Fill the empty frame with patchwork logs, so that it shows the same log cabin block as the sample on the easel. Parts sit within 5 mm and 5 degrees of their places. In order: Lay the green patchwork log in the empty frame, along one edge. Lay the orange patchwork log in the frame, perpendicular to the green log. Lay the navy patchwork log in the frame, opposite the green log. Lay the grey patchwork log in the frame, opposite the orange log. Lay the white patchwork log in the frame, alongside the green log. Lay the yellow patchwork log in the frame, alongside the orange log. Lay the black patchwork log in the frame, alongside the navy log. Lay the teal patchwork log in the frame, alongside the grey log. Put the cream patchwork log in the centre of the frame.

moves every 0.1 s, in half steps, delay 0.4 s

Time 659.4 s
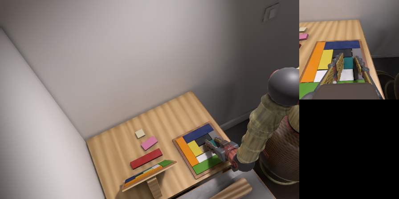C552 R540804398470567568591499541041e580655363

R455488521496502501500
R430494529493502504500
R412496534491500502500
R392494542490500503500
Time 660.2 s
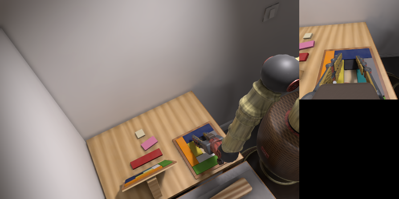C552 R522800404470571564591502540053e577652372

R373492540492498512500
R373494535496496514500
R374496529500496516500
R379500520504496515500
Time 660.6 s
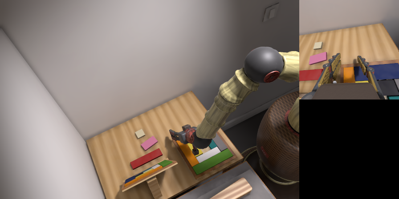C552 R495799415467575557591510540060e568654384

R391504510509498514500
R410504501513498513500
R431504495515500511500
R454502491513500510500
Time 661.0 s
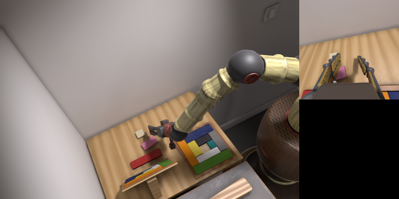C552 R467799422459573555589519540060e558662391

R477502491508500506500
R492498494
R497496497503498503500
hold
